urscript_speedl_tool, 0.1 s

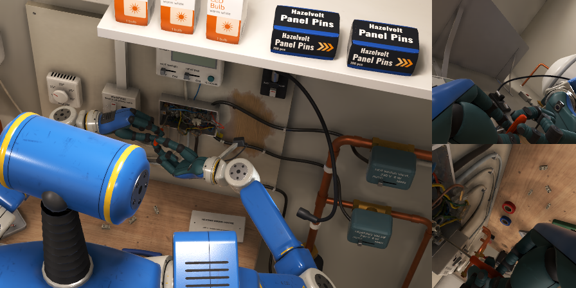R -61 1220 1188, -80 -44 41, -44 89 10, 0, tips 15 37 124, 16 57 125, 7 44 65. L -66 1215 1211, 91 42 -4, -41 91 10, 0, tips 16 -36 124, 17 -57 126, 7 -45 63. Camera 1515, 4 71 70, 100 -6 0

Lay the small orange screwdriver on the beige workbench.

speedl(in_tool([0.000, 0.000, 0.000, 0.00, 0.00, 0.00]), a=5) # right
rq_move(255) # right
set_thumb([0.000, 0.000, 0.000]) # right
set_index([0.000, 0.000, 0.000]) # right
set_middle([0.000, 0.000, 0.000]) # right
speedl(in_tool([0.008, 0.000, -0.001, 0.00, 0.00, 0.00]), a=5) # left
rq_move(236) # left
set_thumb([-0.002, 0.044, 0.003]) # left
set_index([-0.005, -0.048, 0.002]) # left
set_middle([0.000, 0.000, 0.010]) # left
